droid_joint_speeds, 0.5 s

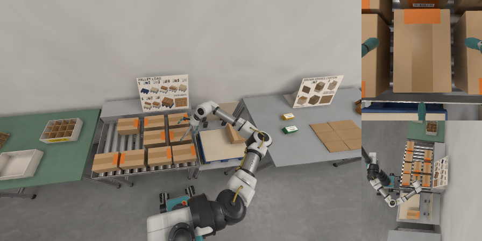R joints 81 55 -83 90 -78 73 -114, 561 -154 130, 3 41 -91, 83 -52 -21, 157, tips 0 -85 199, 74 43 200, -74 43 199. Torso joints 348. Base. Head -12 57. Camera 81 -24 1065, 53 -11 -84, -21 -98 0

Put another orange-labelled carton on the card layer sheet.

[-0.12, -0.03, -0.08, -0.06, -0.04, -0.17, -0.08, 0.17, 0.000, 0.013, 0.000, -0.008, -0.007, 0.000, 0.011, -0.007, 0.000, 0.002, 0.000, 0.000, 0.000, 0.00, 0.00]
